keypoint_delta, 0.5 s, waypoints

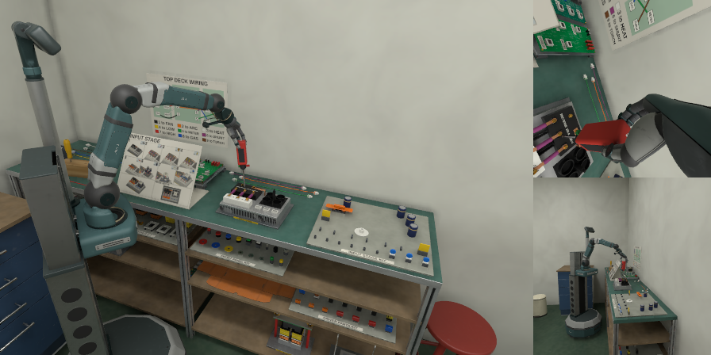R -91 566 1426, 45 87 -21, 19 14 97, 37, tips 21 18 124, 25 69 126, 6 72 125. Base. Camera 867, 2 45 89, 100 -4 0

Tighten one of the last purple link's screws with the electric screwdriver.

R574484468455522518473510482t500540486i496478493m499482493 B500500500
